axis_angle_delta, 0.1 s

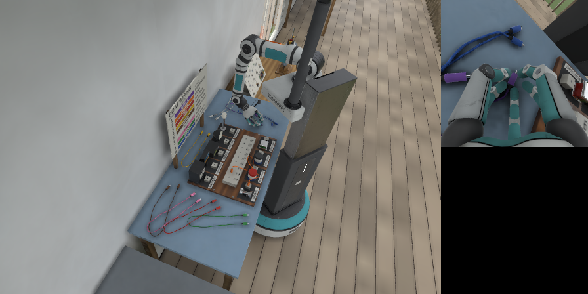R 296 61 827, -53 -49 -70, -49 84 -22, 30, tips 0 -23 147, 22 -7 147, 14 19 147, -14 19 146, -22 -7 147. Base. Camera -788 1059 2196, 55 -35 -76, -49 -87 4

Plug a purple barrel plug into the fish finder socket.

position: 0.0 -0.1 -0.5; rotation: -0.08 -0.98 0.21 0.1; gripper: 1.5; thumb: 0.0 0.8 0.0; index: -0.8 0.3 0.0; middle: -0.6 -0.8 0.0; ring: 0.5 -0.7 0.0; little: 0.8 0.3 0.0
base: 0.0 0.0 0.0
